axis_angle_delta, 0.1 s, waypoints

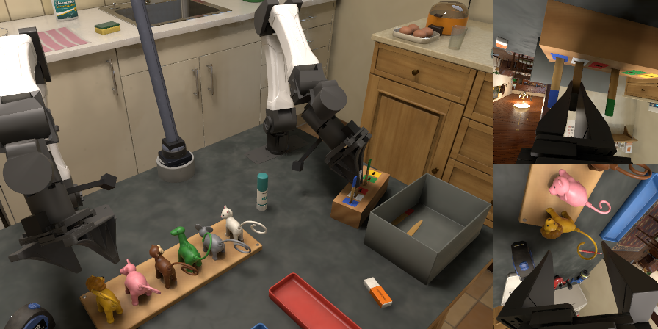R 324 -299 125, 53 3 -85, 59 71 39, 75. L 383 269 89, 77 27 -57, -33 94 0, 11. Camera 852 -360 637, -68 47 -56, 57 82 0

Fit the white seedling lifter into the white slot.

right position: 0.0 0.0 0.0
left position: -0.1 0.0 0.1; rotation: 0.12 0.12 0.99 0.2; gripper: 1.8
